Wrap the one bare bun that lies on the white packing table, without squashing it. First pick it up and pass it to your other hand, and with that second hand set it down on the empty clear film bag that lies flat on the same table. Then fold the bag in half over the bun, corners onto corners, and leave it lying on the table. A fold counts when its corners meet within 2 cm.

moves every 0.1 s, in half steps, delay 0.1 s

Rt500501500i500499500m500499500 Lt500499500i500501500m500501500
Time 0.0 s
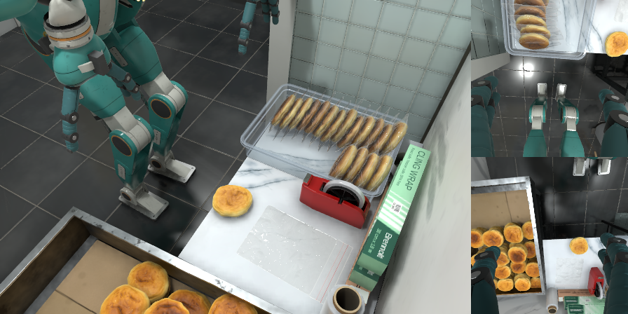C549 R442606365500600499547501588126t500425646i512574647m488574647e369555349 L511613443501600500452500412126t500575645i512426647m488426647e526568515

R507496497500484500500t500505500i500495500m500495500 L495502493500504500500t500495500i500505500m500505500e503492494
R520490492498460498500 L489506484498512498500i500505500m500505500e506482487
R529484485499440496500t500504500i500496500m500496500 L484510475496520497500t500495500i500505500m500505500e504482480
R534482484499426496500t500504500i500497500m500497500 L481512472494524497500t500496500i500504500m500504500
R536480482499420496500t500501500i500499500m500499500 L478512467494526497500t500496500i500503500m500503500
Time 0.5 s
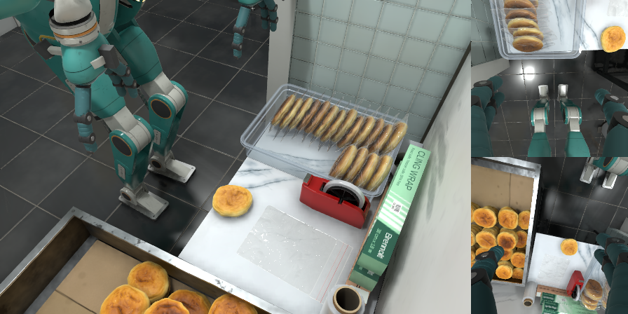C549 R448603362503600499506501600119t500431646i512567647m488567647e374553348 L508615438502600497441499419118t500568646i512433647m488433647e526565511

R536480482499422496500t500502500i500499500m500499500 L476514465495528495500t500499500i500501500m500501500
R538478483497422495500i500499500m500499500 L475512461495528495500t500499500i500501500m500501500
R538478483497420495500 L475514461495530495500i500501500m500501500
R538480483499418496500 L474514463495530495500i500502500m500502500
R538480483499420496500t500501500i500499500m500499500 L474514463494530497500t500498500i500501500m500501500
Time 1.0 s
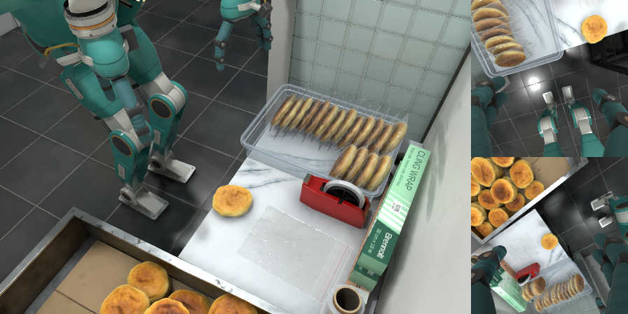C549 R458597358506600501436504576115t500433646i512566647m488566647e382551346 L501619427505600492421499439113t500566646i512436647m488436647e523566502

R536480482495420495500t500499499i500500499m500500499 L475512461493528497500t500500499i500499500m500499500
R536480482493420495500 L477510461493528497500t500501500
R537480485493420495500t500499500 L481504458494526497500t500501500
R538480483493420495500i500501500m500501500 L486498455497522495500
R536480482493420495500 L490494453496518497500
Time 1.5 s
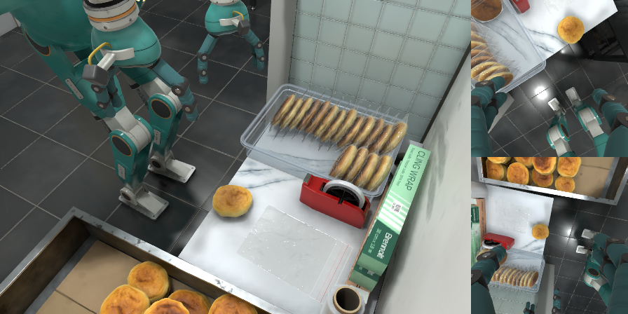C549 R469591353510600501401509511116t500433646i512566646m488566646e391551344 L495621415506599486408500461114t500566646i512435647m488435647e520565493

R536480482493420495500 L494488454496516497500
R538480483493420495500 L498484455496514497500
R538480483493420495500 L500482455496512497500
R538480483491420494500 L500480455496512499500
R538478483491420494500 L498480455498512500500
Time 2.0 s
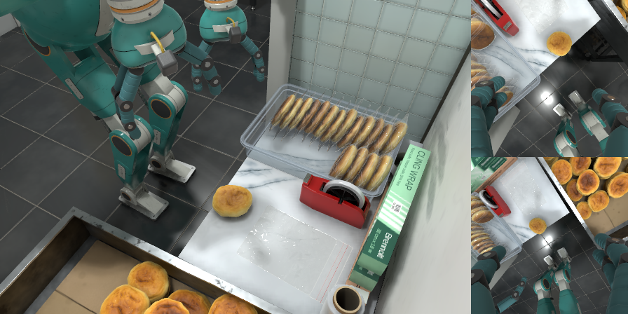C549 R479586348512599503422511438116t500433646i512566647m488566647e401549344 L495616403506598482404501474114t500566646i512435647m488435647e516560484

R536478482489422494500 L500480455498510498500
R536480482487420494500 L502480456498510498500
R536480482487420494500 L502480458496510497500
R537480485489420494500 L500482455496510499500
R537480485489422494500 L502482458498510500500
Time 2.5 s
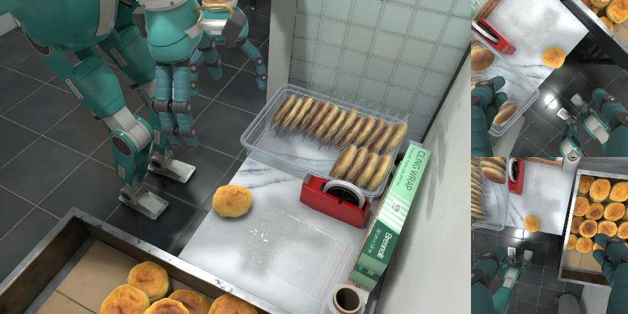C549 R488580344515599502480505402116t500433646i512566647m488566647e408547345 L495611392506598480402502482114t500566646i512435647m488435647e511556476

R538480483487422494500 L501482462498510498500
R535480484489426494500 L500484465496508497500
R529484485491434494500 L500486469496506499500
R520488490493456495500 L500492480498506500500
R509496496496482497500 L501496492
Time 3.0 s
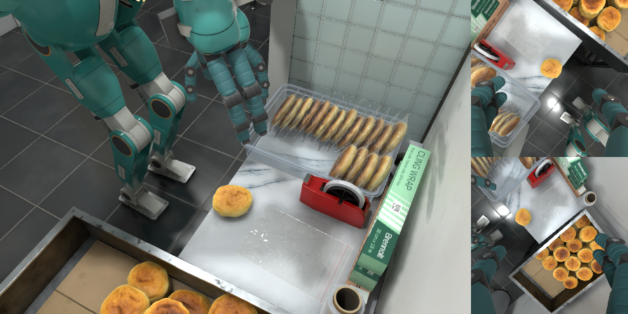C549 R498575339518598504547495412116t500433646i512566647m488566647e418543346 L495607382505597478400503491114t500566646i512435647m488435647e505551468

R502498500498496500500
L500500500
R500500500
R498506498 L500506500
R498518500e500516498 L500518502502500500500e504512499
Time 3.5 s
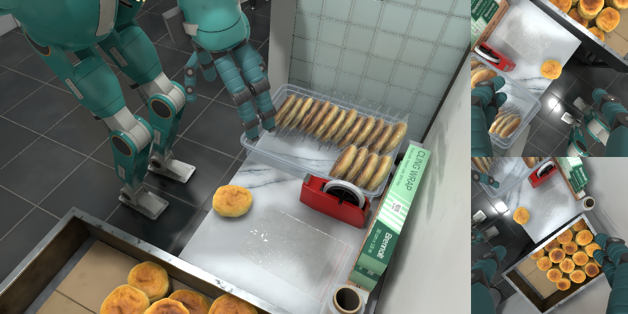C549 R498575339518598503549494413116t500433646i512566647m488566647e418543346 L495607381505597478400503491114t500566646i512435647m488435647e505551468

R500530500502500502500e501526494 L498530502e511524496
R500540500e502534490 L500538500e517534497
R500542500e498538489 L500542498500500502500e519538497
R500546500e496542491 L500546500e517542497
R500548500e498542491 L500546500e513542496
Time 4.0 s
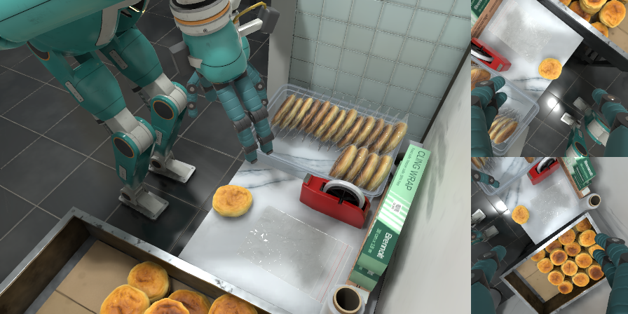C549 R498586339517599504549495413116t500433646i512566647m488566647e418551345 L495618381503598479400502491114t500566646i512435647m488435647e508558467

R500542500e499540494 L500542500e511540496
R500534500e501536494 L500534500e511536498
R500532500e501534494 L500534500e511534498
R500538500e499536494 L500538500e509536498
R500538500e499536496 L502538500e509536498
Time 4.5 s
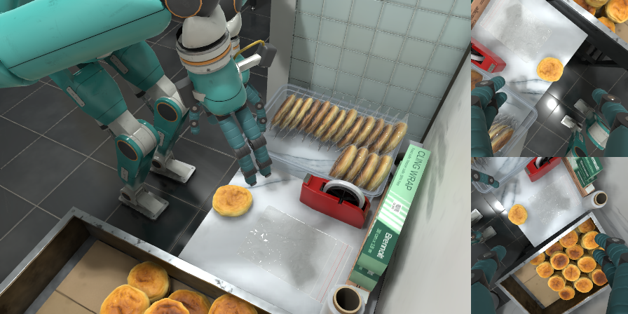C549 R498598339517598504549495413116t500433646i512566647m488566647e417564342 L494630382503598479400502491114t500566646i512435647m488435647e511572466

R500534500e501536496 L502534500e507534497
R500532500e501534496 L500534500e507534497
R500538500e499534496 L500536500e507536497
R500538500e499534496 L500536500500498498500e507534497
R500536500e499536496 L502536498e507534497
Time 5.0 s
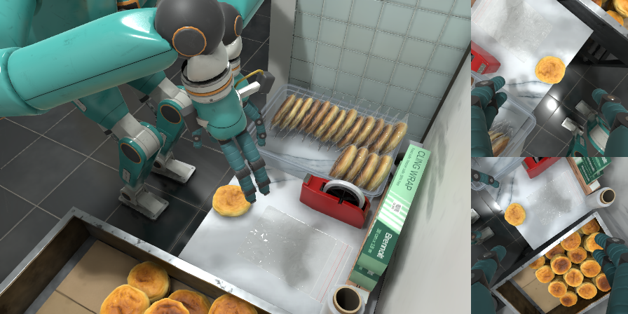C549 R498608339517598504549495413116t500433646i512566647m488566647e417574341 L495640381504598479400502491114t500566646i512435647m488435647e513581466

R500540500e499540496 L500542500500500500500e509538498
R500540498e499540496 L500542500e509540498
R502540498e499538496 L500540500e509540498
R502540500e499540496 L500540500e509538498
R500540502e497540495 L500540500e509536498
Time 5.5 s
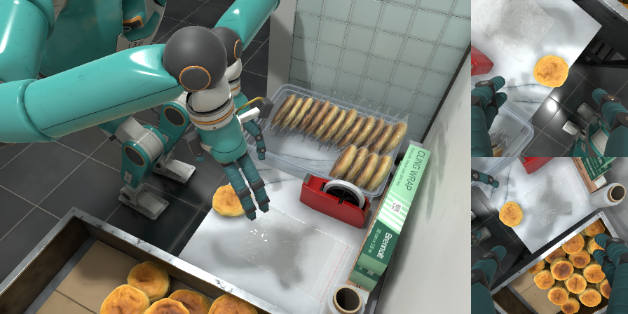C549 R498620339517598504549495413116t500433646i512566647m488566647e417585340 L495651381504598479400502491114t500566646i512435647m488435647e516592465

R498534500e497536495 L500534498e511534498
R500526500498500498500e499534494 L500526500e513532496
R500516500e499524496 L502516500498500498500e511520498
R500502500 Le504502499
hold
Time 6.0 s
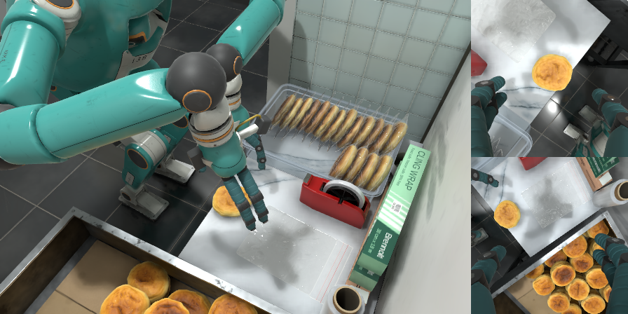C549 R498625339518598503549494413116t500433646i512566647m488566647e417592339 L495657381505597478400503491114t500566646i512435647m488435647e518598464

hold
hold
hold
E583500
hold
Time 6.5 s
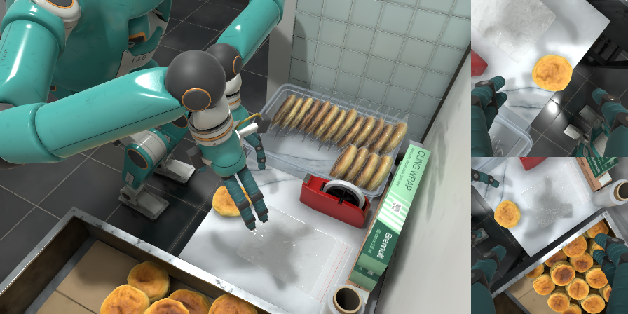C549 R498625339518598503549494413116t500433646i512566647m488566647e417592339 L495657381505597478400503491114t500566646i512435647m488435647e518598464

hold
hold
hold
hold
L497524492
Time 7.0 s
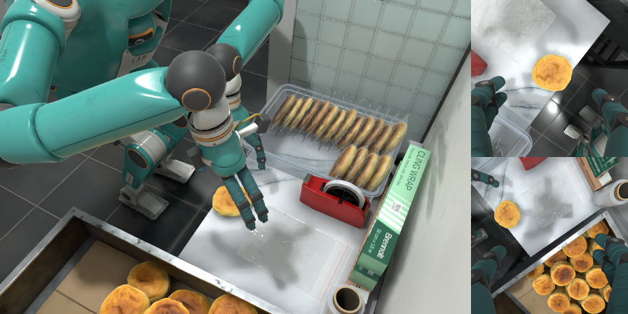C549 R498625339518598503549494413116t500433646i512566647m488566647e417592339 L495657381505597478400503491114t500566646i512435647m488435647e518598464

L495548484
L494566481
L496574482
L499574488500500500500
L500566496
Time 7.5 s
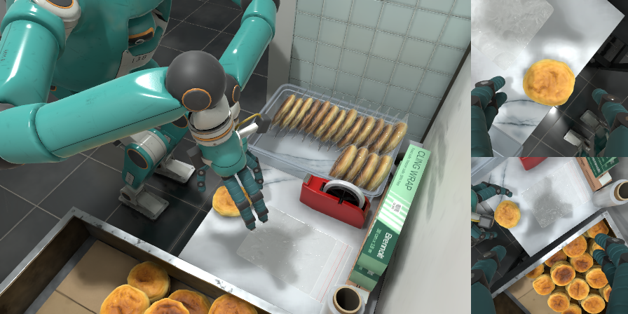C549 R498625339518598503549494413116t500433646i512566647m488566647e417592339 L494675377505598479400503491114t500566646i512435647m488435647e511607461

L501554498
L498536499
L499520502
hold
hold
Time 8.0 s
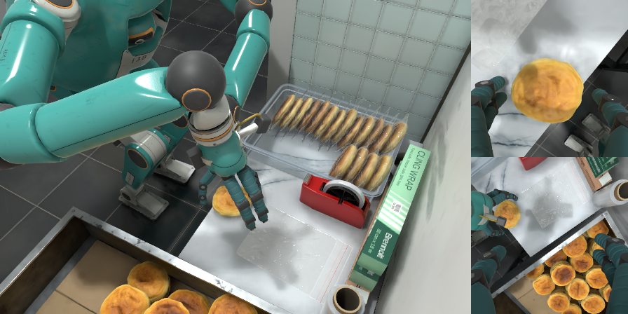C549 R498625339518598503549494413116t500433646i512566647m488566647e417592339 L494683377505598478400503491114t500566646i512435647m488435647e509611461

hold
L500502500
L500508500
L500512500
L500512500
L500512500
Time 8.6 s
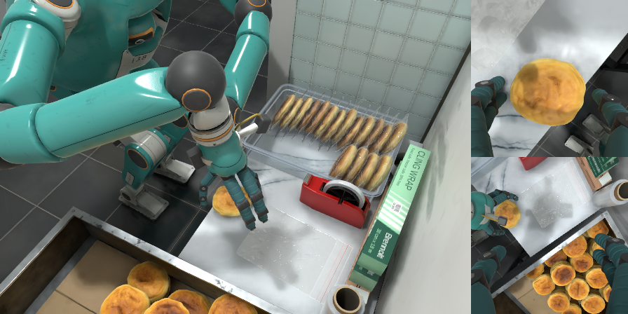C549 R498625339518598503549494413116t500433646i512566647m488566647e417592339 L494685377505598478400503491114t500566646i512435647m488435647e508612461

L500512500
L500500500m500501500
Lm500502500
hold
hold
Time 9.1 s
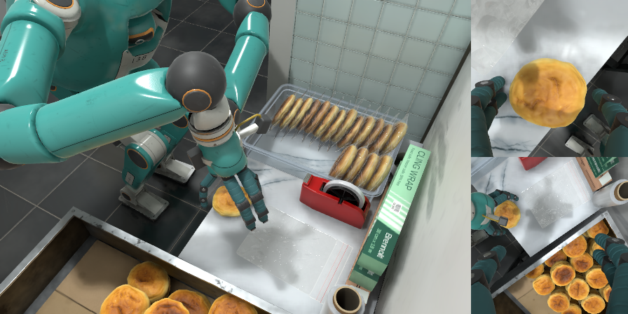C549 R498625339518598503549494413116t500433646i512566647m488566647e417592339 L494685377505598479400504491114t500566646i512435647m488435646e508612460

hold
hold
L500498500
hold
L500498500
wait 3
Lt500492500i500508500m500509500
